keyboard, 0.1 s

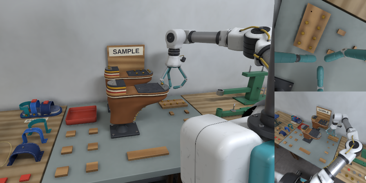R 188 371 905, 0 100 -1, 10 -1 -99, 20, tips 0 -16 168, 14 8 168, -14 8 168. Base. Camera 485, 0 38 93, 100 0 0

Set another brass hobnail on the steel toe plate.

> d8 f15 w15 x1
